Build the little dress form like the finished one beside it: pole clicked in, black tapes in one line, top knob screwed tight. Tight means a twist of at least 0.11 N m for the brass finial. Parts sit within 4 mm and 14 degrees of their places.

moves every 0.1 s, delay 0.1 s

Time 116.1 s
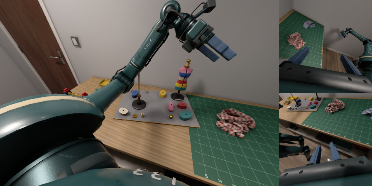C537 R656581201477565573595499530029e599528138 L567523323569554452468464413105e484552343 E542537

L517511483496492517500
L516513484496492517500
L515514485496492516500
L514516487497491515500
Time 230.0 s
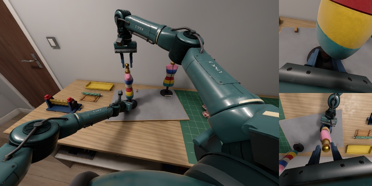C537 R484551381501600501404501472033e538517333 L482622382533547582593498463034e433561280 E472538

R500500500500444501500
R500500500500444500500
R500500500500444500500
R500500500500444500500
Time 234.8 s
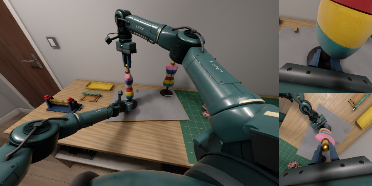C537 R484551381500600501447499584023e538515332 L482622382533547582593499463032e433561279 E472538

R500501500500556500500
R500501500500555500500
R501501500500552500500
R501501500500533500500
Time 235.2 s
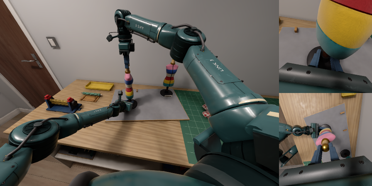C537 R484551381500600501526499597023e538515332 L482622382533547582593498463032e433561280 E472538

R501501500500512500500
hold
hold
R501501500500500500510
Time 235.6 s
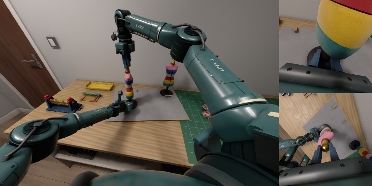C537 R484551381500600501544499590023e538514332 L482622382533547582593498463032e433561280 E472538

hold
R500500500
hold
R499499500500496500500
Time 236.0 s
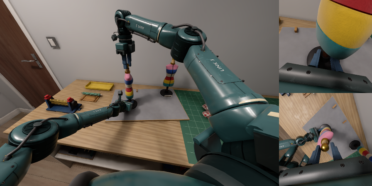C537 R484551381500600501545499589033e538515332 L482622382533547582593498463032e433561279 E472538

R499499500500476500500
R500500500500455500500
R500500500500446500500
R500500500500445500500
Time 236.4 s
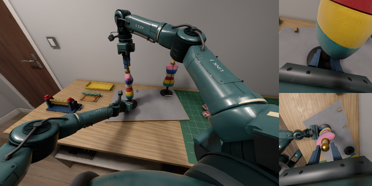C537 R484551381500600501501499600033e538515332 L482622382533547582593498463032e433561279 E472538

R500500500500445500500
R500500500500444500500
R500500500500444500500
R500500500500444500500
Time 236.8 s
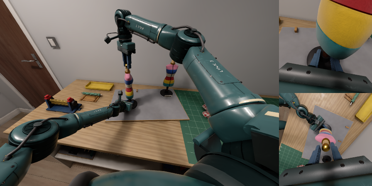C537 R484551381500600501427500569033e538516333 L482622382533547582593498463032e433561279 E472538

R500500500500444500500
R500500500500444500500
R500500500500444500500
R500500500500444500500
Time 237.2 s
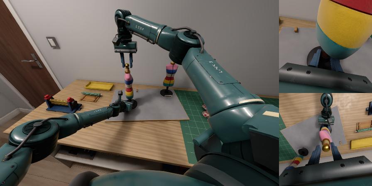C537 R484551381500600500400500502033e538517333 L482622382533547582593498463032e433561279 E472538

R500500500500444500500
R500500500500445500500
R499500500500445500500
R500500500500444500500
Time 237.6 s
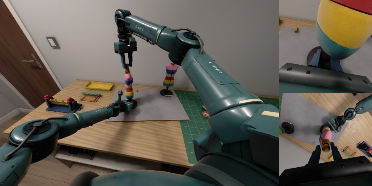C537 R484551381500600500439501421033e537518333 L482622382533547582593498463032e433561279 E472538

R500500500500444500500
R500500500500444500500
R500500500500444500500
R500500500500444500500
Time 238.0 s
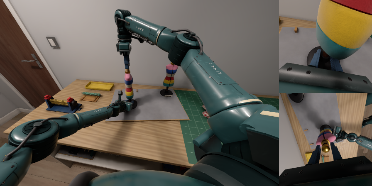C537 R484551381500600501507501400033e537518333 L482622382533547582593498463032e433561279 E472538

R500500500500444500500
R500500500500444500500
R500500500500445500500e501497499
R500500500500445500500
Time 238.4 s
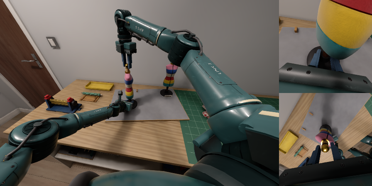C537 R484551381500600501585500447033e538518333 L482622382533547582593498463032e433561279 E472538

R500499500500444500500
R500500500500444500500
R500500500500444500500
R500500500500448500500
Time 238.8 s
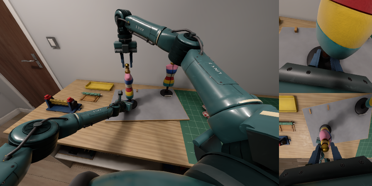C537 R484551381500600501596500527033e538519333 L482622382533547582593498463032e433561279 E472538

R500500500500467500500
hold
hold
R500500500500500499486
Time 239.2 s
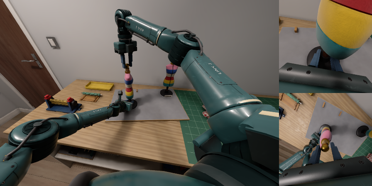C537 R484551381500600501578500562033e538519333 L482622382533547582593498463032e433561279 E472538

hold
hold
hold
R501500501500504501500
